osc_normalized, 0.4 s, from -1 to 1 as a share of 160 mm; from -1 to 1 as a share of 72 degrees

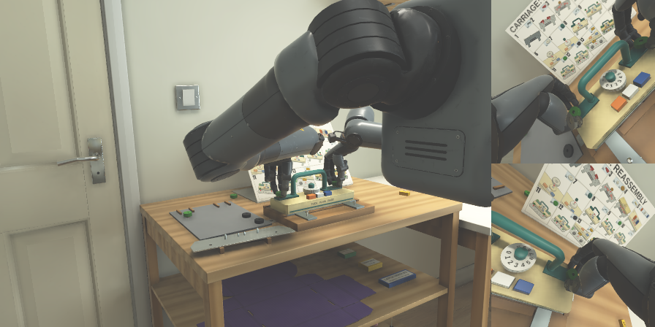R 635 -237 77, -1 -1 -100, 98 -17 -1, 22, tips 16 28 123, 25 66 124, 6 67 124, -13 41 59. L 636 -35 80, 1 0 -100, -97 23 0, 22, tips 17 -27 123, 25 -65 124, 6 -67 124, -13 -40 62. Base. Camera -252 546 356, 87 -46 -18, -47 -88 -4

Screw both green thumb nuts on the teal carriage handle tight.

[-0.005, -0.005, -0.003, 0.008, 0.009, 0.639, 0.56, 0.000, 0.000, 0.000, 0.000, 0.000, 0.000, 0.000, 0.000, 0.000, 0.000, 0.000, 0.000, 0.013, 0.001, -0.002, -0.008, -0.005, 0.645, 0.57, 0.000, 0.000, 0.000, 0.000, 0.000, 0.000, 0.000, 0.000, 0.000, 0.000, 0.000, 0.000, 0.000, 0.000, 0.000]
